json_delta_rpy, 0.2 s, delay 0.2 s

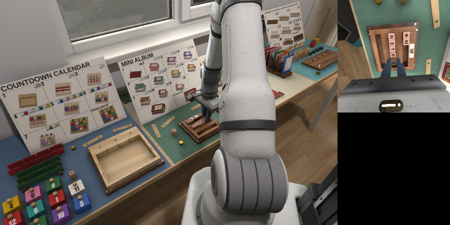R 166 -464 794, 0 -1 -100, 75 -66 1, 15. Base. Camera 133 238 1416, 21 -73 -65, -97 -26 -3

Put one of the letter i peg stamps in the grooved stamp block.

{"arm": {"position": {"x": 0.3, "y": 0.6, "z": -4.5}, "grip": 0.06}}
